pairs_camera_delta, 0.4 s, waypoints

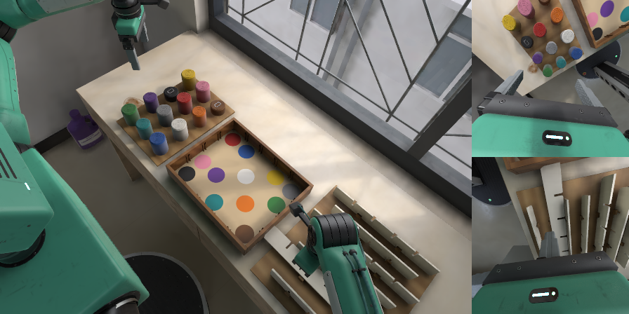R 177 254 773, -3 53 85, 73 -57 38, 0. L -273 -302 903, -2 54 84, -3 84 -54, 110. Base. Camera 935, 2 -53 -85

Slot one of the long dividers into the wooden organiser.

R: position x=-26 y=-33 z=+34 rotation rx=-0.1 ry=+0.0 rz=+0.0 grip=+61 | L: position x=+0 y=+0 z=+0 | base forward=+0 left=+0 turn_left=+0.0
